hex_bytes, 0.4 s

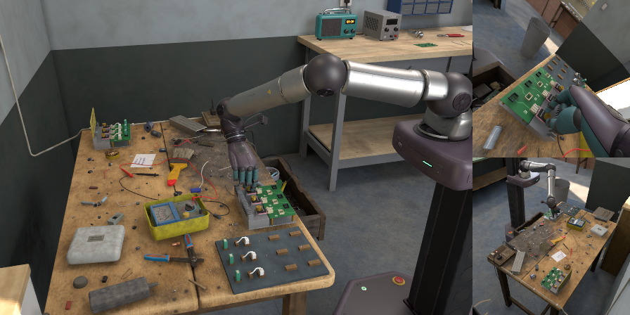R 30 655 1085, 0 100 0, 37 0 -93, 0, tips 10 38 125, 22 58 126, 7 45 70, -10 42 62, -22 41 56. Base. Camera 714, 0 46 89, 100 1 0

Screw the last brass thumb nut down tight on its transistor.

800800800800800800FFF8188147DE7E27F77F1800800800800800800800800800800800800
